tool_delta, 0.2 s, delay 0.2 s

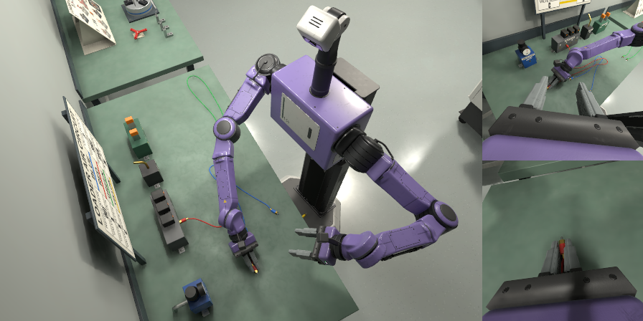R -19 1276 316, 38 63 -68, -87 0 -49, 12. L 115 979 311, -76 59 28, 35 0 94, 56. Base. Camera 2155, -4 85 52, 100 5 0

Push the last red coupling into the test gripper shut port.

R530501466495500504488 L500500500
